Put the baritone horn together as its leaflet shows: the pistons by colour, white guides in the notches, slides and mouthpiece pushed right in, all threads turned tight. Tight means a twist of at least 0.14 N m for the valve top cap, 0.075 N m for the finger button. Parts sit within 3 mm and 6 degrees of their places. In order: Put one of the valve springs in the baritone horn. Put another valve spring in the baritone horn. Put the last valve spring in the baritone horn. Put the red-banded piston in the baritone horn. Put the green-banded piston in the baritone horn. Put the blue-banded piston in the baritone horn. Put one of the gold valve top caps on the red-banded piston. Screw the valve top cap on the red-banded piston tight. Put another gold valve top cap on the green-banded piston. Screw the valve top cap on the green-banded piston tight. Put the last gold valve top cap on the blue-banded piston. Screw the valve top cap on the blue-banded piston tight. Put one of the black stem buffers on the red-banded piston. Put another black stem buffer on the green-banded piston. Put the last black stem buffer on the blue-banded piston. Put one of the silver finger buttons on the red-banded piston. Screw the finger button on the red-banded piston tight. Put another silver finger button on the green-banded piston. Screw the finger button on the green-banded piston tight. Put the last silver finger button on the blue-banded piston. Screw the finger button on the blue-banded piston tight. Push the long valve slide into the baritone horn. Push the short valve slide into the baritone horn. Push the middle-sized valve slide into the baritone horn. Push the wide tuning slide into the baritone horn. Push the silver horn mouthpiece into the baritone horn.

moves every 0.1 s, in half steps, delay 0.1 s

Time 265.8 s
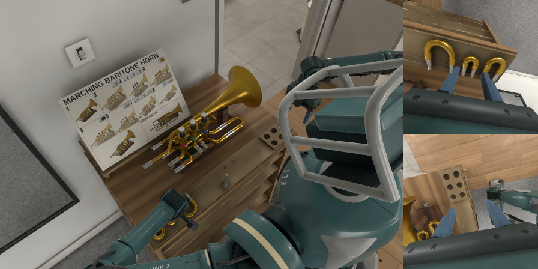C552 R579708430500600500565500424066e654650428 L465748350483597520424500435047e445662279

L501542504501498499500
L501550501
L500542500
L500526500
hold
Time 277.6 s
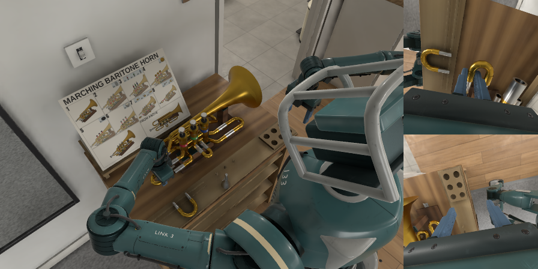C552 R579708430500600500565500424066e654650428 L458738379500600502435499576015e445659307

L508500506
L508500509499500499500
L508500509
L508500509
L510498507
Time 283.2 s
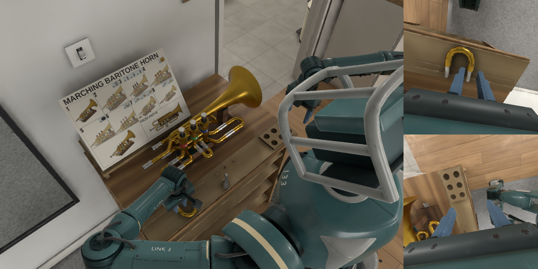C552 R579708430500600500565500424066e654650428 L473750359500600501424500435026e444665295

L500544500
L500528500
hold
hold
L500498500500500500484
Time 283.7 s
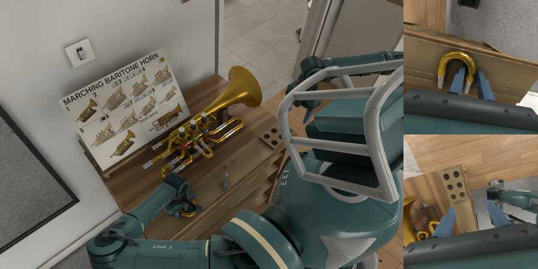C552 R579708430500600500565500424066e654650428 L474759359500600501424500435026e444669298

hold
L500500500
hold
hold
hold
L500468500500500500490
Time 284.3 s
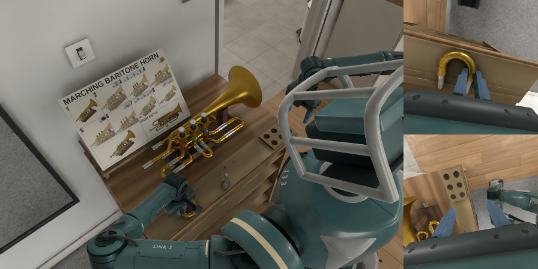C552 R579708430500600500565500424066e654650428 L474759359500600501424500435015e444669298

L499434501500502500500e495466483
L494404508501506501500e495450483
L490396512500512500500e496446487
L481392523500522500500
L472400534499532499500
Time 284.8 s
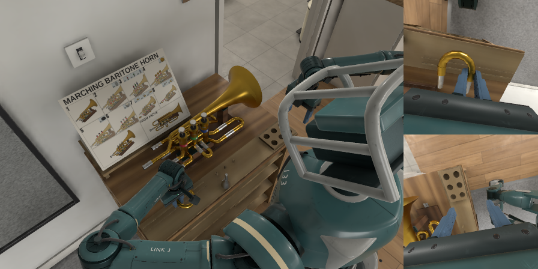C552 R579708430500600500565500424066e654650428 L472739360500600501420500440015e444661294

L459422549497546500500
L450444560499556501500
L445466565499562501500
L444478566500562503500
L444486566500564503500
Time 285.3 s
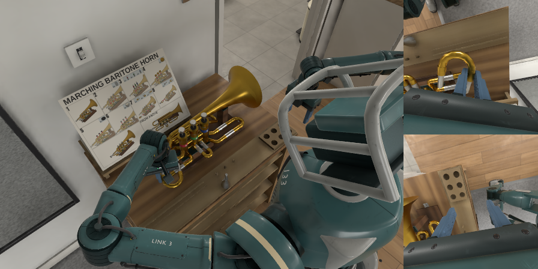C552 R579708430500600500565500424066e654650428 L462723373500600500403500476015e444653300

L444488566500564503500
L442488564499564501500
L444490566500562500500
L444492566500564500500
L444496566500564503500
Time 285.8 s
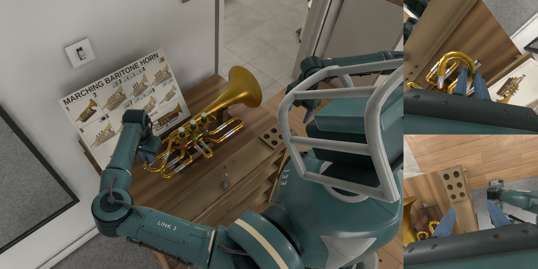C552 R579708430500600500565500424066e654650428 L446719392500600500407500537015e447654315

L444512563500562503500
L448536559500558503500
L465568541500540503500
L481594521500522503500
L491596505
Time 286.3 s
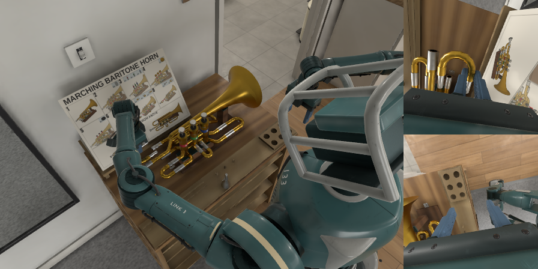C552 R579708430500600500565500424066e654650428 L435726406500600500432500573015e456661334

L496578501
L500544500
hold
L500500500
hold
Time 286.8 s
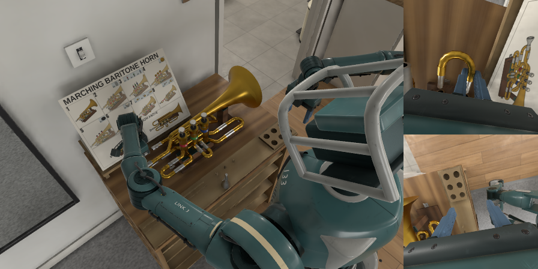C552 R579708430500600500565500424066e654650428 L434742406499600500435499576015e459670337

hold
L504500504
L507500507500500497500
L508500509
L508500509499500499500
L508498509499500499500
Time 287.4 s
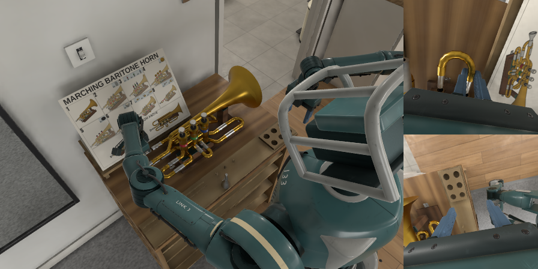C552 R579708430500600500565500424066e654650428 L435742408500600500435500576015e460670339

L508498509
L510500507
L510500507
L510500507
L508500509
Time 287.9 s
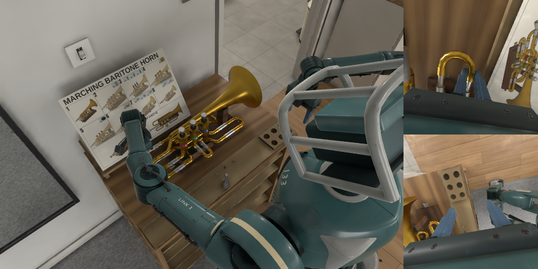C552 R579708430500600500565500424066e654650428 L437741410501600499435501576015e462670341

L508500509
L510500507
L510500507
L510500507
L510500507
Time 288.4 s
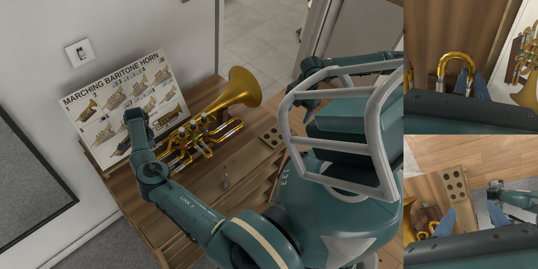C552 R579708430500600500565500424066e654650428 L439741412501600499435501576015e464670343

L510500507
L508500509
L508500509
L510498507
L510498507
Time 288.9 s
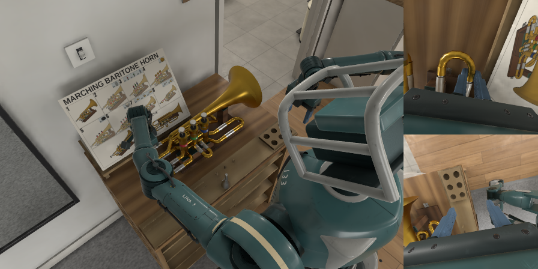C552 R579708430500600500565500424066e654650428 L442742414501600499435501576015e466671345

hold
hold
L503500503501500499510
L503500503501500499508
hold
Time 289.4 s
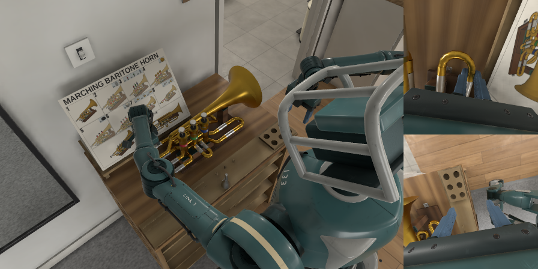C552 R579708430500600500565500424066e654650428 L443741415501600499435501576020e466671345

hold
hold
L500476500
L501442499
L510412496503500497500
L524402488506502492529
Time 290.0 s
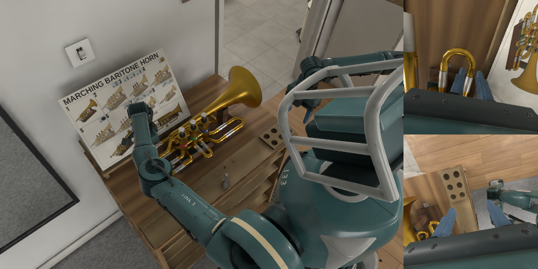C552 R579708430500600500565500424066e654650428 L443736415501600500435501576023e465667344

L549414479512504483500e447450434
L573442467518506475500e445472415
L592474458522506468500e444498405
L598498455524506467500
L598512455524506467500
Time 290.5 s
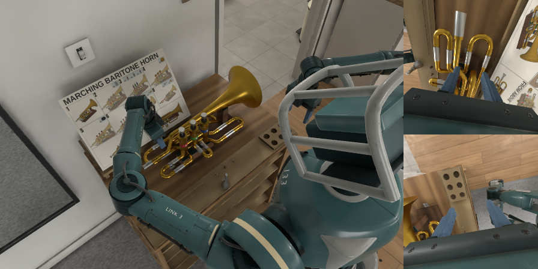C552 R579708430500600500565500424066e654650428 L458718408517598512438501578050e452659326

L599516454524508467500
L599516454524508467500
L599516454524508464500
L596516454524508464500
L598518453525508466500
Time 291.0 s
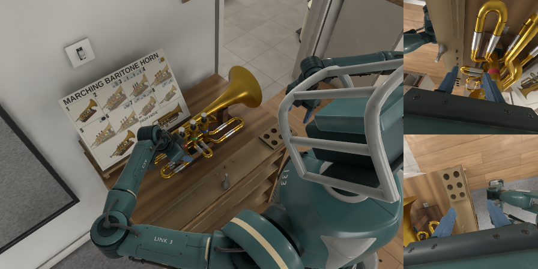C552 R579708430500600500565500424066e654650428 L480721397542587528443502582052e445668306

L594530457522506468500e502544441
L588552456521506470500
L569578466516506477500
L548596475512504483500
L527596485507502490500
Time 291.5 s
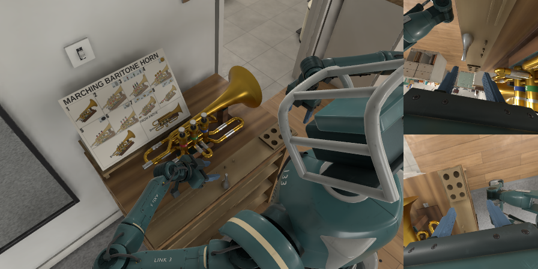C552 R579708430500600500565500424066e654650428 L505732385567563540448500586052e447682292

L514588492
L504556496501500499500
L501526499
hold
hold
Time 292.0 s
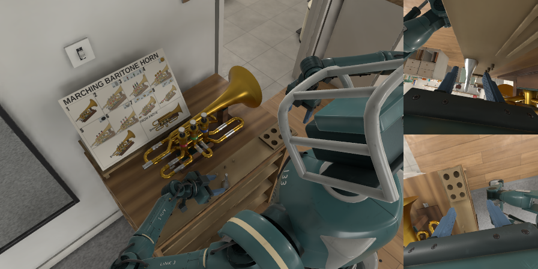C552 R579708430500600500565500424066e654650428 L509750383570557542449500586052e451692291

hold
hold
L518512508
L536526518
L543536523
L535534520
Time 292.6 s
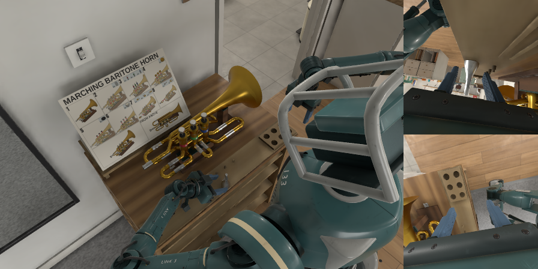C552 R579708430500600500565500424066e654650428 L513752385570558542449500586052e452694294

L521522511
hold
hold
L500500500500500500478
hold
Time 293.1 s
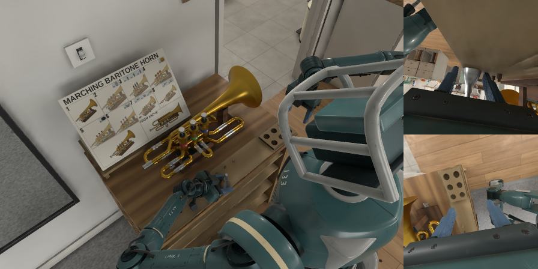C552 R579708430500600500565500424066e654650428 L518757387570558542449500586052e454698298

hold
hold
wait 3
L497500500500500500490
hold
L500500500
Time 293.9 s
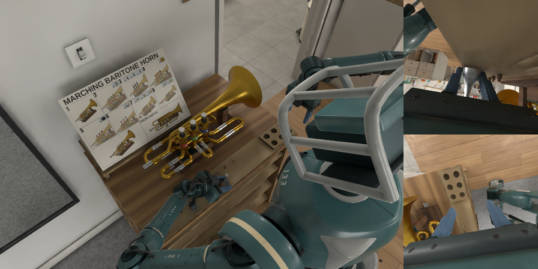C552 R579708430500600500565500424066e654650428 L518757387570558542449500586037e454698298

hold
hold
hold
L492472497498500504500
L479446495493500510500e472444502
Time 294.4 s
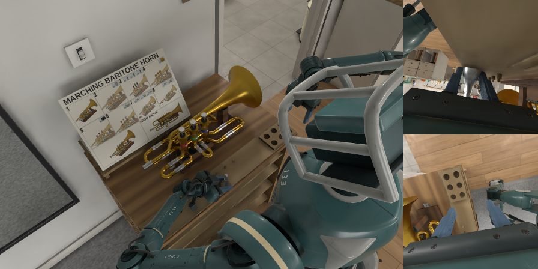C552 R579708430500600500565500424066e654650428 L518757387570558542449500586036e454698298

L451438488484498521500
L427450478475498532500
L410464471472496540500
L405474471469496543500
L403480470467496544500
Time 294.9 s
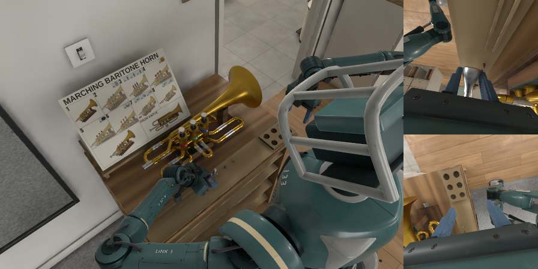C552 R579708430500600500565500424066e654650428 L501744382551580531447502585036e446679298

L402480468466496543500
L402478468467496544500e495442521
L399478468466496545500
L402476468466498545500
L401476467466498543500
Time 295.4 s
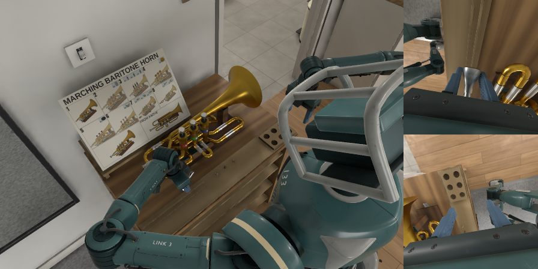C552 R579708430500600500565500424066e654650428 L475739374514599505442504582036e444664302

L401474467467496544500
L401474467467496544500
L399472471467496544500
L395472478466496543500
L391474495469498540500
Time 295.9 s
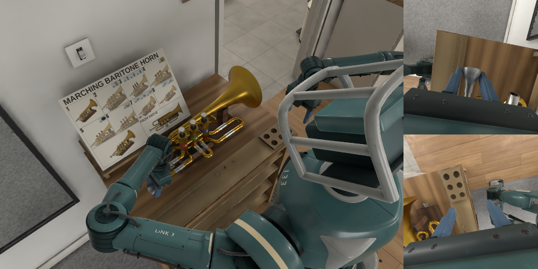C552 R579708430500600500565500424066e654650428 L449732366476594477438503578036e445656308

L392476516475498534500e519488562
L410484532482498522500
L435492539490500512500
L465498527
hold
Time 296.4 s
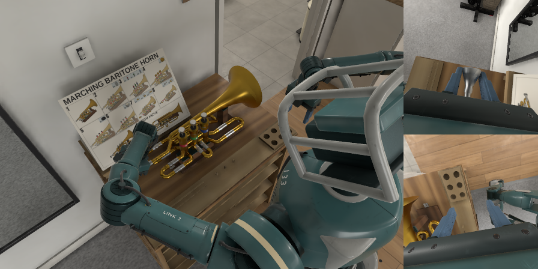C552 R579708430500600500565500424066e654650428 L427727371458582462436502577036e450654322

hold
hold
hold
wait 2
L500502503
hold
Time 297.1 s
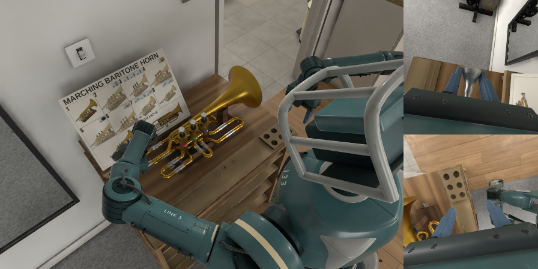C552 R579708430500600500565500424066e654650428 L426727373457582462436502577036e450655323

hold
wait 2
L504498502
L508498506
L511498509
L510500507
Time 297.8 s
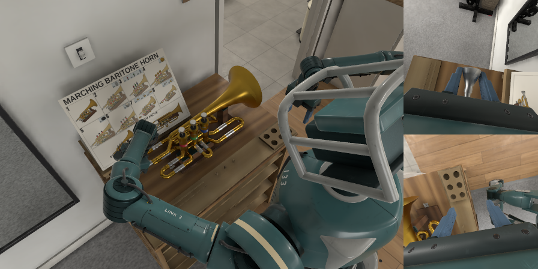C552 R579708430500600500565500424066e654650428 L427727374457582462436502577036e451655324

L510500507
L510500507
L510500507
L510500507
L510500507
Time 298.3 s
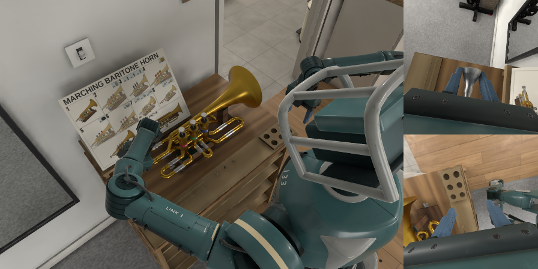C552 R579708430500600500565500424066e654650428 L429728375457582462436502577036e452655326

L508498509
L508498509
L511500509
L511500509
L510500507
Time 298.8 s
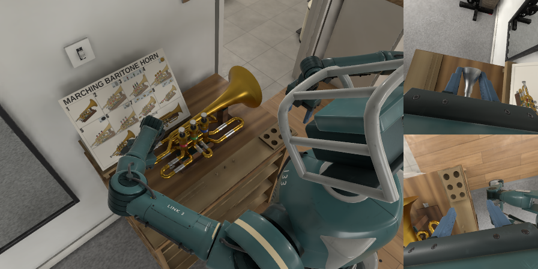C552 R579708430500600500565500424066e654650428 L432728378457582462436502577036e453656328

L507498507
L507500507
L510500507
L510500507
L510500507
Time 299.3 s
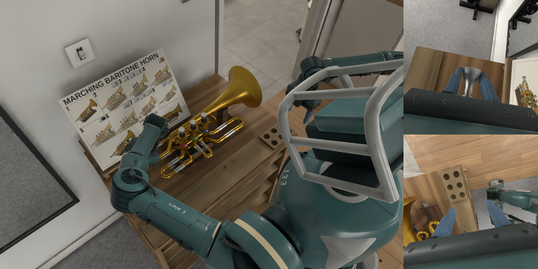C552 R579708430500600500565500424066e654650428 L434728380457582462436502577036e454656330

L507498507
hold
L504498504501500499500
hold
hold
L500498500500500500500
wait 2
L501500501
L501500501500500500512
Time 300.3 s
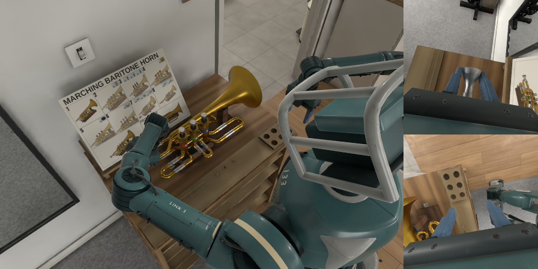C552 R579708430500600500564500424066e654650428 L435728380457582462436503577036e454656330

hold
hold
hold
L501490501
L505466506501500499500
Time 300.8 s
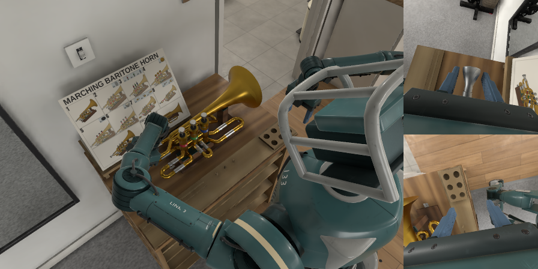C552 R579708430500600500565500424066e654650428 L435728380457582462436503577048e454656331

L510440505
L510426493
L512426475
L513438447
L513456423
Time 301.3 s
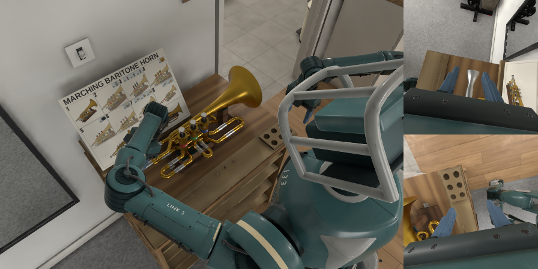C552 R579708430500600500565500424066e654650428 L438712377457582462436502577048e453648327

L513468408500500500500e476466416
L515476401e483460414
L516480397e486468409
L516482397
L515482396
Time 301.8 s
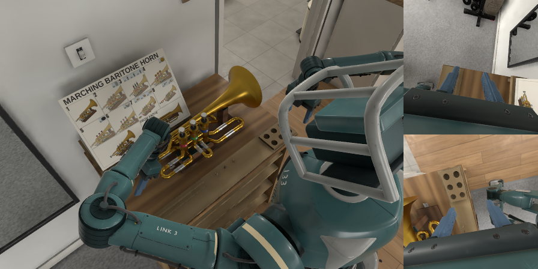C552 R579708430500600500565500424066e654650428 L441704353457582463437502577048e447639305

L515482404
L511484418
L508490441
L504496469
hold
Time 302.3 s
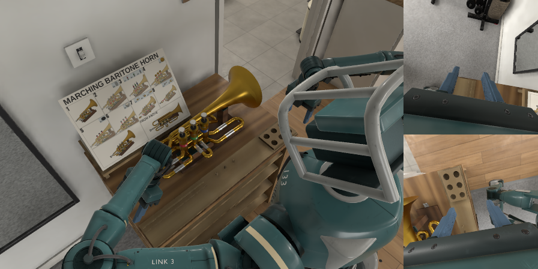C552 R579708430500600500565500424066e654650428 L444700333457582463437502577048e446640283

hold
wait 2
L500500500
L499498499
hold
hold
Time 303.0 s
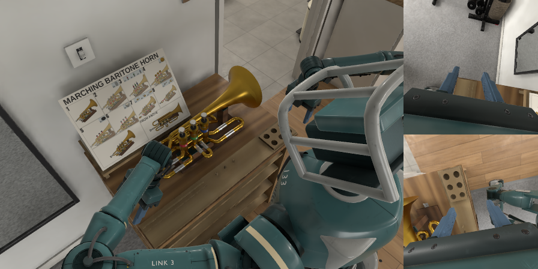C552 R579708430500600500565500424066e654650428 L444700332457582462436503577048e447640282

hold
hold
hold
hold
hold
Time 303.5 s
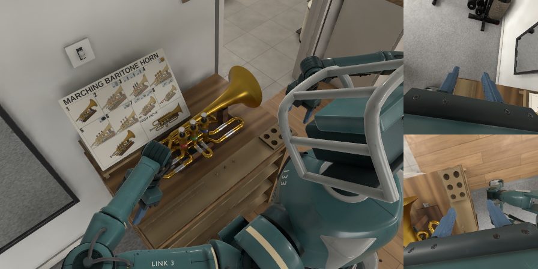C552 R579708430500600500565500424066e654650428 L444700332457582462436503577048e447640282

hold
hold
hold
hold
hold
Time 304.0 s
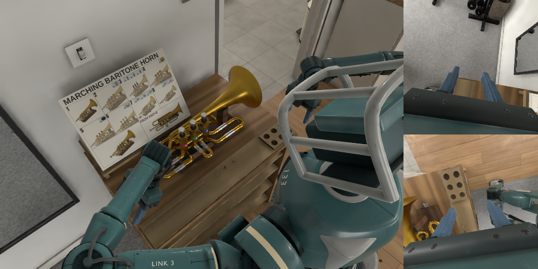C552 R579708430500600500565500424066e654650428 L444700332457582462436503577048e447640282

done
